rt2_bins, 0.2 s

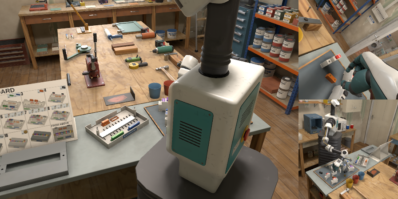R 274 -692 117, -24 -9 -97, -26 -95 16, 13, tips 15 27 125, 16 67 125, 6 43 74, -10 40 66, -21 39 60. Base. Camera -197 494 812, 50 -68 -53, -81 -59 -1

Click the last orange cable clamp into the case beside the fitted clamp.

0 123 120 128 127 129 114 219 128 128 128 128 128 128 128 128 128 128 128 128 128 128 128 128 128 128
